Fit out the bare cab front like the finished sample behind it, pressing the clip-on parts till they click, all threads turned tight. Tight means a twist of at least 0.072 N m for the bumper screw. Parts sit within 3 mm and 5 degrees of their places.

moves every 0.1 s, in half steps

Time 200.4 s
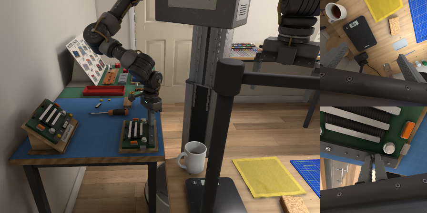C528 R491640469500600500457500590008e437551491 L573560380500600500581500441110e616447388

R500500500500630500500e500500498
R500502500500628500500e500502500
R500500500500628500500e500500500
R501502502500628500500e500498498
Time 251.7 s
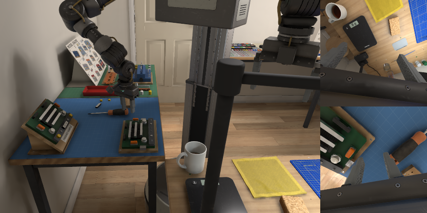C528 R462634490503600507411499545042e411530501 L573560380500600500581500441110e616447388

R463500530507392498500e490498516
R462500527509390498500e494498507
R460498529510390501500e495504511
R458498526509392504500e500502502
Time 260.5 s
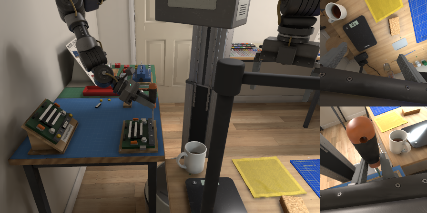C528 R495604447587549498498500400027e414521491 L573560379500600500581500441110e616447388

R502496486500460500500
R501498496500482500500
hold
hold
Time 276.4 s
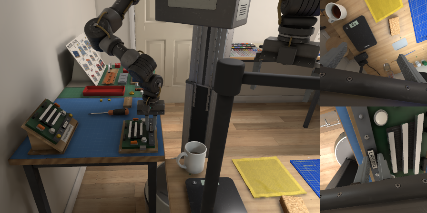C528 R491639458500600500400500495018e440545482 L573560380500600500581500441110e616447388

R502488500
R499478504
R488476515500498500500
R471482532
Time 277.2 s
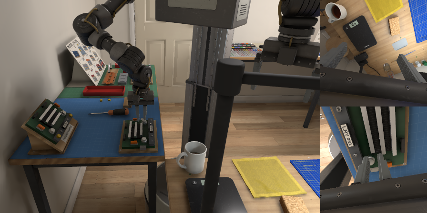C528 R478635473500600500401500490024e425542494 L573560379500600500581500441110e616447388

R414500600500492500500e417480598
R414502600500490500500e421474606
R417500596500490500500
R417500598500492500500
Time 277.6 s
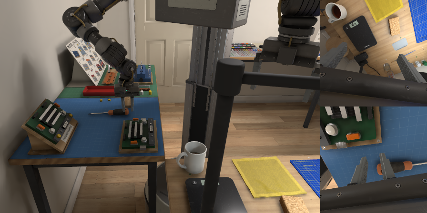C528 R461635492500600500401500483027e409538515 L573560380500600500581500441110e617447388

R414500600500492500500
R415500598500492500500
R414500600500490500500
R415500596500490500500
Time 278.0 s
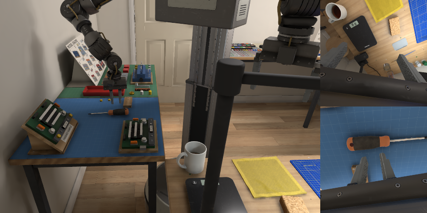C528 R443635512500600500403500478027e399530542 L573560380500600500581500441110e617447388

R415500598500492500500
R415502596500492500500e494446612
R420510593500492500500
R422520585500492500500
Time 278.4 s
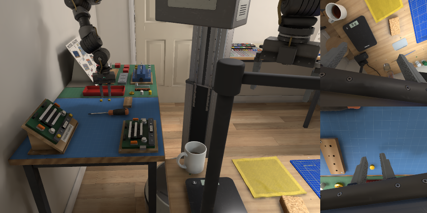C528 R428635529500600500404500473027e397520565 L573560380500600500581500441110e617447388

R441526569500492500500
R459524545
R482514520
hold
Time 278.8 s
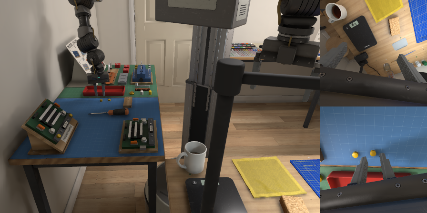C528 R417640541500600500405500469027e399518573 L573560380500600500581500441110e616447388

hold
hold
hold
R500500502500498500500
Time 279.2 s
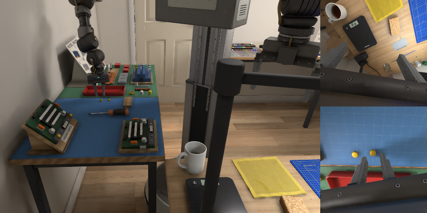C528 R417640541500600500405500469027e399518573 L573560380500600500581500441110e616447388

R500502500
R502514499
R505528497
R504534499
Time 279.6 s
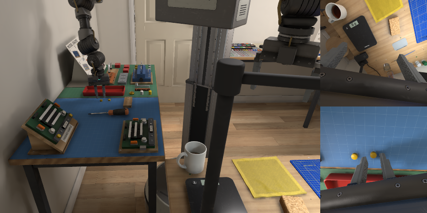C528 R418642541500600500405500468027e399520571 L573560380500600500581500441110e616447388

R502532500
R500522500
R500512500500500500473
R500506500
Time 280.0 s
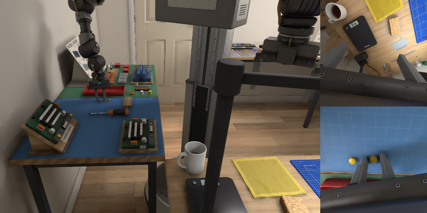C528 R418647541500600500405500468022e400523569 L573560380500600500581500441110e616447388

hold
hold
R500496500
R500484500
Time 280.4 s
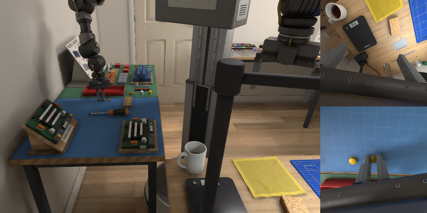C528 R418648541500600500405500468014e400523569 L573560380500600500581500441110e616447388

R500466498
R510446486
R523436469500498500500
R542448441500494500500e488490468
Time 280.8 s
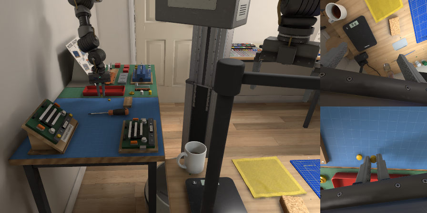C528 R420638539500600500405500468014e399518572 L573560380500600500581500441110e616447388

R559470414500492500500e487516429
R572488399500492500500e490536396
R575496395500494500500
R575500393500494500500
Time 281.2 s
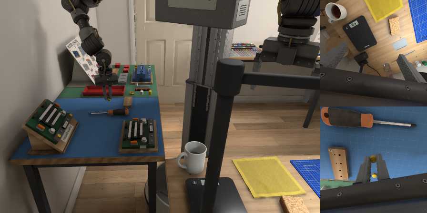C528 R435634518500600500407500463014e397524554 L573560379500600500581500441110e616447388

R575500395502492500500
R577500394500492500500
R577500394500492500500
R577500394500492500500
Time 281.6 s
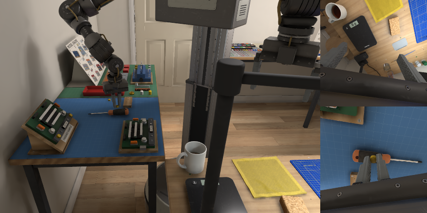C528 R450634497500600500409500457014e402532528 L573560380500600500581500441110e616447388

R575500395500492500500e555522367
R575500395500494500500
R575498395500494500500
R577498394500492500500
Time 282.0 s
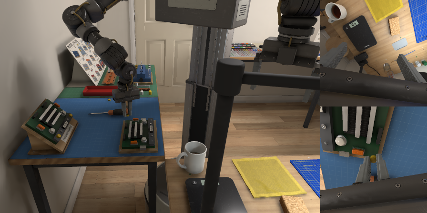C528 R463634478500600500411500454014e414536503 L573560380500600500581500441110e616447388

R576500396500492500500
R575500395500492500500
R575500393500492500500
R575498393498492500500
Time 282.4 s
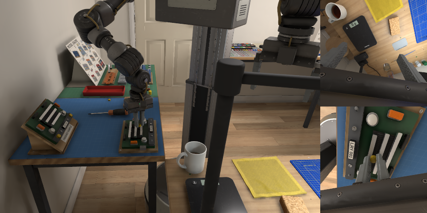C528 R480634454500600501414500448014e431538483 L573560380500600500581500441110e616447388

R571500401498494500500
R561504417498494500500
R548508436500494500500
R526512463
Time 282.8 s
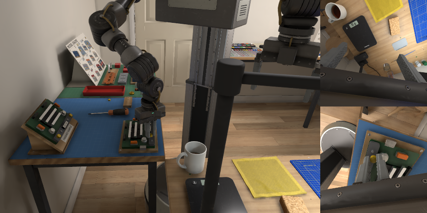C528 R492635439500600501417500445014e448537472 L573560379500600500581500441110e616447388

R510514484
R500512498
hold
hold
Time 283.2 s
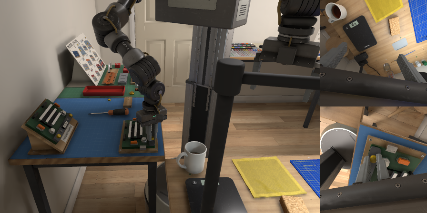C528 R492637438500600500417500445014e451538471 L573560380500600500581500441110e616447388

hold
R500502500
R498504501
R498506501
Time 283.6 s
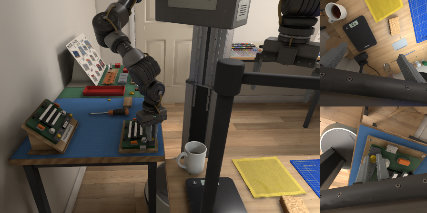C528 R492638438500600500417500445014e451539471 L573560380500600500581500441110e616447388

R498506501
R500510500
R500514500
R500518500
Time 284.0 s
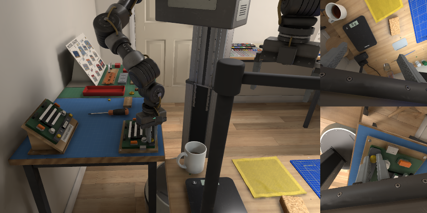C528 R492640438500600500417500445014e451540471 L573560380500600500581500441110e616447388

R500520502
R500520502
R500520502498500500500
hold
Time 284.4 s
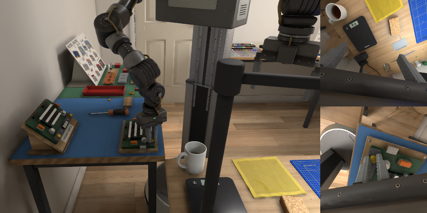C528 R492640438500600499417499445014e452540471 L573560380500600500581500441110e616447388

hold
hold
R500508502
R500500502
R500496502
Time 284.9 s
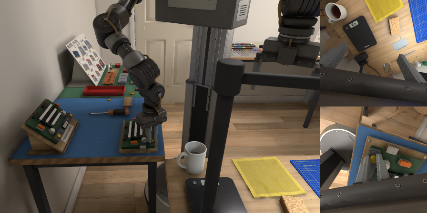C528 R492640438500600499417500445014e451540472 L573560379500600500581500441110e617447388

hold
hold
hold
hold
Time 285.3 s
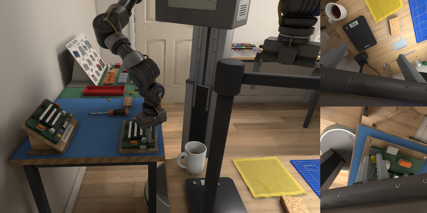C528 R492640438500600499417500445014e451540472 L573560380500600500581500441110e617447388

R500496502502500500510
R500496502502500500506
hold
R500498500
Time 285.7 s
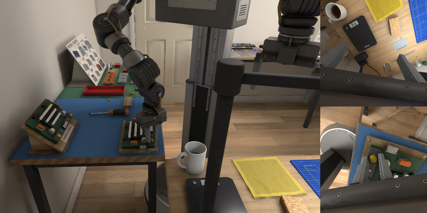C528 R492639438500600500417500445020e451539471 L573560380500600500581500441110e616447388

R500494500
R500482500
R496476507
R487478519
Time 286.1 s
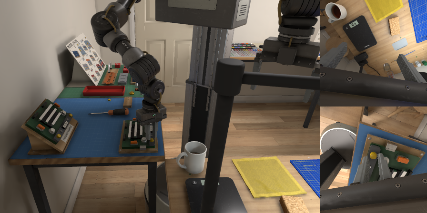C528 R492636439500600500417500445020e450538471 L573560379500600500581500441110e616447388

R474486545
R456494575
R442498597500500500507
R435500609
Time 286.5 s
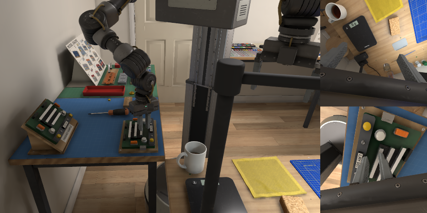C528 R482634454500600500417499445027e437538479 L573560380500600500581500441110e617447388

R434502611
R434502613
R436500612
R436500612e427488593
